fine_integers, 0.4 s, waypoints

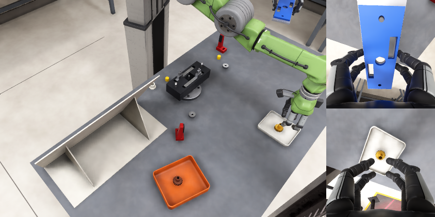R 611 -308 70, 0 0 -100, -12 99 0, 25, tips 18 -21 146, 18 20 147, -18 20 146, -18 -20 146. L 472 238 182, 0 0 -100, -100 0 0, 69, tips 18 42 146, 18 -43 146, -18 -43 146, -18 42 146. Base. Camera 404 -976 828, -25 55 -80, 91 41 1
61059,-30759,6966,1903,-31321,-44,2531,1823,-2084,14638,1842,2047,14655,-1842,1991,14599,-1842,-2001,14620,47241,23830,18214,22225,-22197,4,6877,1825,4182,14618,1842,-4296,14636,-1842,-4291,14634,-1842,4186,14583,0,0,0

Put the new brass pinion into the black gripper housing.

61219,-30811,3549,1915,-31362,-38,2558,1822,-2070,14635,1842,2100,14637,-1842,1923,14601,-1842,-2012,14616,47277,23801,18327,22228,-22201,-10,5414,1829,255,13434,1842,1272,12437,-1842,1276,12436,-1842,-1211,12291,10,0,1
